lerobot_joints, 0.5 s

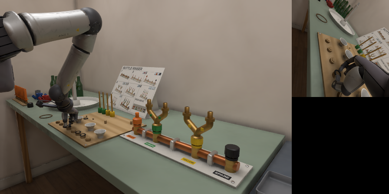R joints 110 0 32 127 11 46 -42, 328 68 10, -6 5 -100, 79 61 -1, 6, tips 14 25 90, 16 51 92, 5 37 58, -8 35 52. Torso joints 760. Base. Camera -16 -775 318, 69 70 -20, 71 -71 -1
{"j1.pos": 109.9, "j2.pos": -0.2, "j3.pos": 32.3, "j4.pos": 127.1, "j5.pos": 11.3, "j6.pos": 45.5, "j7.pos": -42.2, "grip.pos": 7, "thumb_x.pos": 14.2, "thumb_y.pos": 25.3, "thumb_z.pos": 89.9, "index_x.pos": 15.6, "index_y.pos": 50.8, "index_z.pos": 91.5, "middle_x.pos": 5.4, "middle_y.pos": 36.6, "middle_z.pos": 57.8, "ring_x.pos": -8.4, "ring_y.pos": 34.9, "ring_z.pos": 51.5, "t1.pos": 760.4, "forward.pos": 0.0, "left.pos": 0.0, "turn_left.pos": 0.0}

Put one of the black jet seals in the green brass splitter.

{"j1.pos": 109.8, "j2.pos": -0.2, "j3.pos": 32.3, "j4.pos": 127.0, "j5.pos": 11.3, "j6.pos": 45.6, "j7.pos": -42.2, "grip.pos": 20, "thumb_x.pos": 13.3, "thumb_y.pos": 17.4, "thumb_z.pos": 89.9, "index_x.pos": 14.5, "index_y.pos": 62.5, "index_z.pos": 91.6, "middle_x.pos": 5.4, "middle_y.pos": 36.6, "middle_z.pos": 59.8, "ring_x.pos": -8.4, "ring_y.pos": 34.9, "ring_z.pos": 52.5, "t1.pos": 760.4, "forward.pos": 0.1, "left.pos": 0.0, "turn_left.pos": 0.0}
